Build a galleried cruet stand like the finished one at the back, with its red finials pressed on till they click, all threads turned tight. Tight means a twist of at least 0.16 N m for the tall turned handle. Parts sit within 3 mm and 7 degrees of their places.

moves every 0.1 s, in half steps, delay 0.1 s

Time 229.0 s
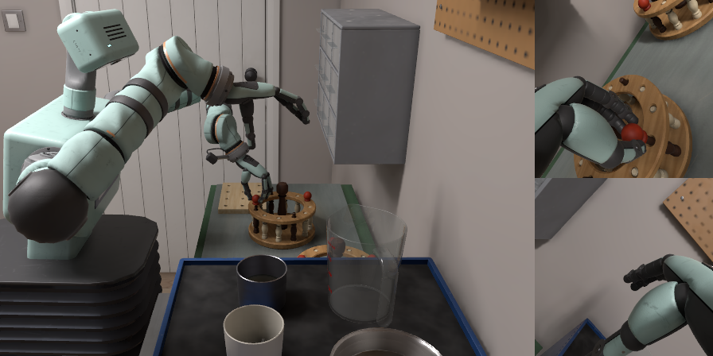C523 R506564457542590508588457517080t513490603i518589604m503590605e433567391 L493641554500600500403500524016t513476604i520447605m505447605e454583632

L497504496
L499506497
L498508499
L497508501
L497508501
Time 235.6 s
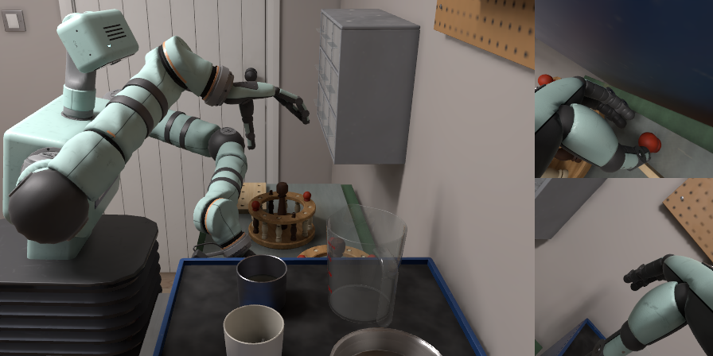C523 R506564457542590508588457517080t513490603i518589604m503590605e434567391 L497660465500600500408500538032t513483604i520438605m505439605e475603548

L500512504
L499526506t500496500i500502500m500503500
L500532504t500494500i500505500m500505500e496514498
L500528504m500505500
L499514502t500495500i500505500m500505500
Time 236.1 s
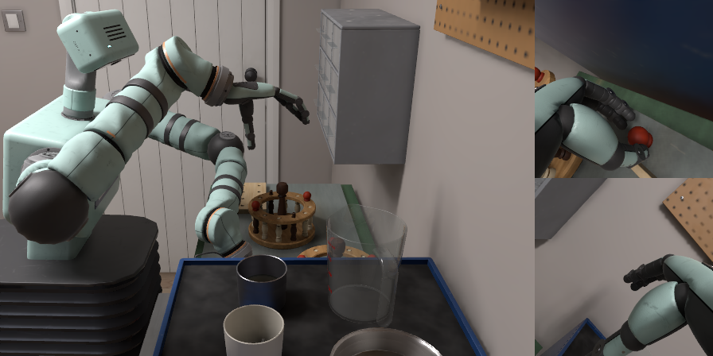C523 R506564457542590508589457517080t513490603i518589604m503590605e434567391 L497667466500600500408500538024t513479605i520442605m505443605e474606548

L497502501t500496500i500505500m500505500
Lt500496500i500505500m500505500
Lt500501500i500505500m500503500
Lt500497499i500501500m500502499
Lt501492498i499502499m500503498
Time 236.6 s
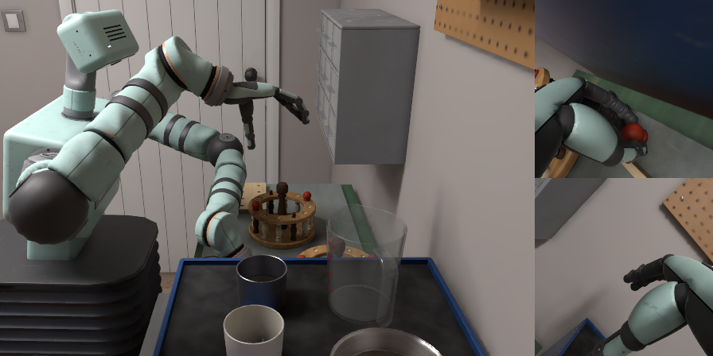C523 R506564457542590508588457517080t513490603i518589604m503590605e434567391 L497667466500600500408500538018t513478605i520447606m505447606e474606548

L499486506t501487496i499503498m500504497
L500466513m500504498
L506456534500498500500i500505499m500505499
L514460567500496500500
L521466590500494500500t500490498i499506499m499506498
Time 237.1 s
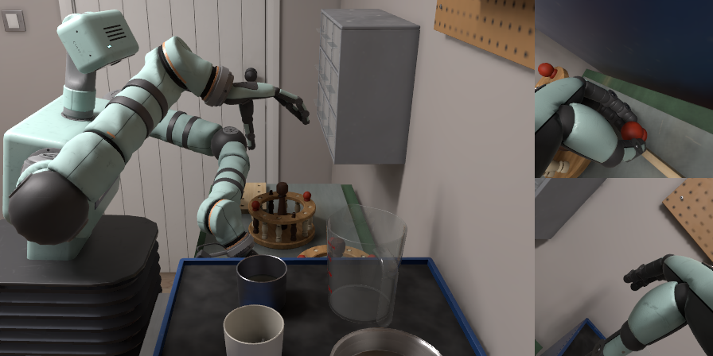C523 R506564457543590509588457517080t513490603i518589604m503590605e434567391 L500660473500600500407500537016t513475604i520446605m506446606e477602556

L521468599499494502500
L523468600500494500500e511474592
L523470600502494501500e504470589
L521470599502494501500
L521468599502494501500
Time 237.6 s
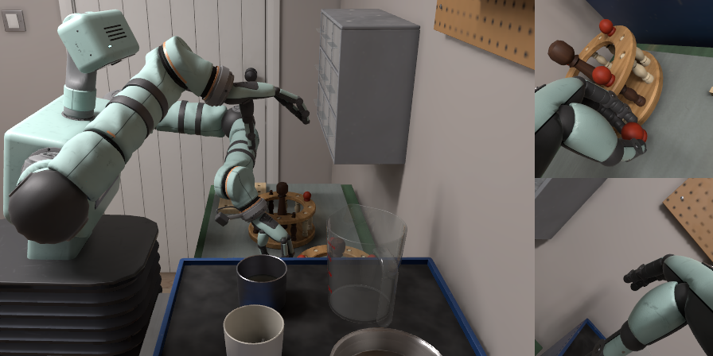C523 R506564457543590509588457517080t513490603i518589604m503590605e433567391 L507652500500600499405501531016t513475605i520446605m505447605e480595582

L523468600500494500500
L523468600500496500500
L523468598502496501500
L523468598502494501500
L522470597502494501500
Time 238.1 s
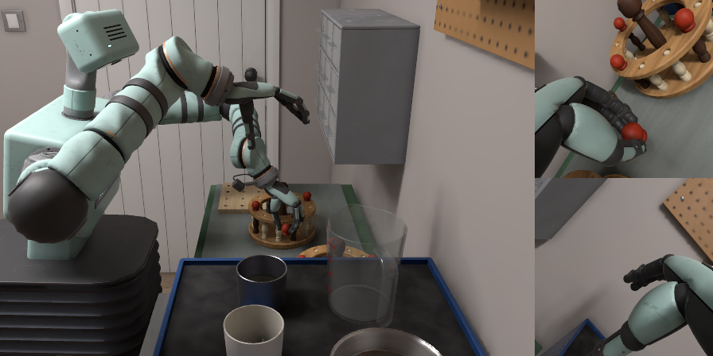C523 R506564457542590509588457517080t513490603i518589604m503590605e433567391 L514644527500600500404500527016t513475605i520446605m505447605e474589606

L520470592500494500500
L517480575
L510498549500498500500
L504506524502498501500
L501502507
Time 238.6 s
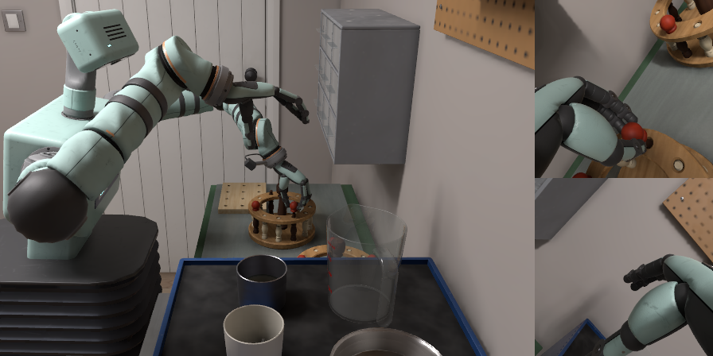C523 R506564457542590508588457517080t513490603i518589604m503590605e433567391 L518641544500600500403500524016t513475605i520446605m505447605e467587618

hold
hold
L497498501
L497500501
L496502500
L496506498
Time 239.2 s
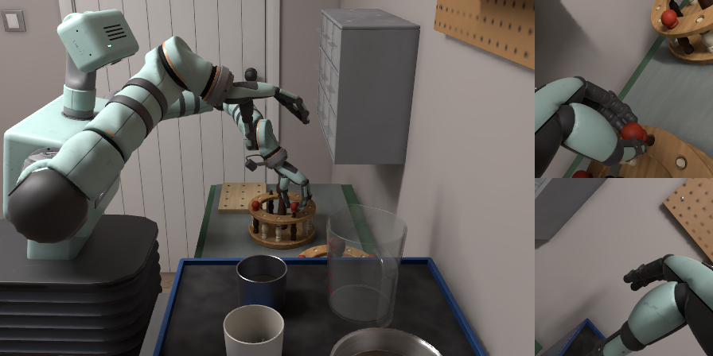C523 R506564457542590508588457517080t513490603i518589604m503590605e433567391 L518642544500600500403500524016t513475605i520446605m505447605e467587618

L498508499
L497508501
L497506501
L497504501t500495498i500503499m500502499
L497502501t500501500i500501500m500501500
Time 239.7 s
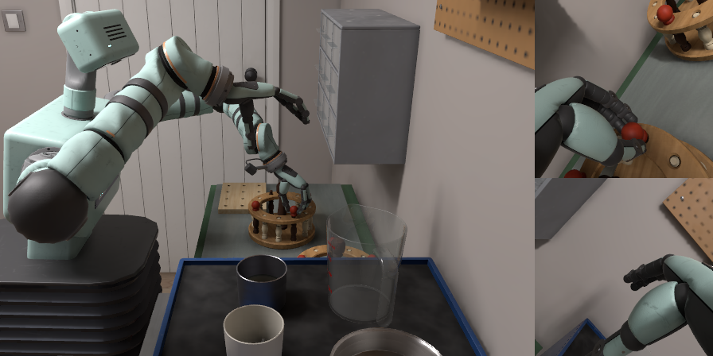C523 R506564457542590508588457517080t513490603i518589604m503590605e433567391 L518644544500600500403500524016t513475605i520446605m505447605e467589618

Li500499500m500499500
Lt500501500i500498500m500498500
Lt500501500i500497500m500497500
Lt500502500i500497500m500497500
Lt500504500i500496500m500496500
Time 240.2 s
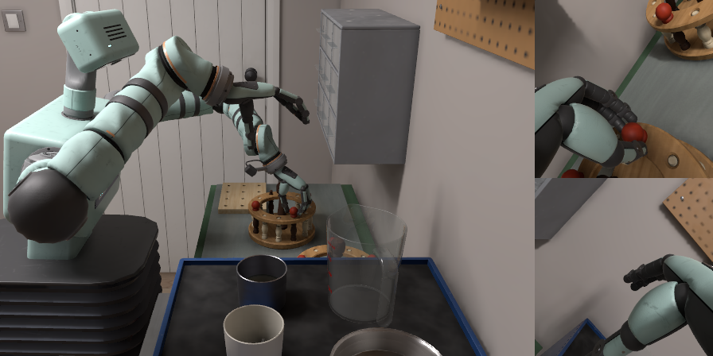C523 R506564457542590508588457517080t513490603i518589604m503590605e433567391 L518645544500600500403500524021t513478605i520444606m505445605e467589618

Lt500503500
hold
L497492501
L497486501t500497500i500502500m501501500
L497482501t500493500i500506500m501505500
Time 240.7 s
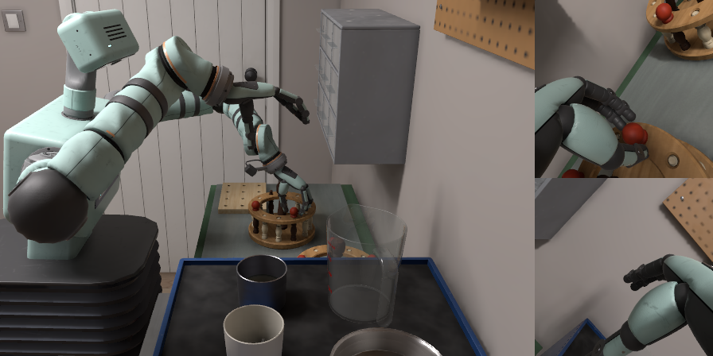C523 R506564457542590508588457517080t513490603i518589604m503590605e433567391 L518644544500600500403500524027t512480605i520441606m505441605e467589618

L497480501
L497480501t500495500i500506500m500505500
L497484501t500495500i500506500m500505500
L497488501t500495500i500506500m500505500e500490500
Lt500495500i500506500m500505500e500492500
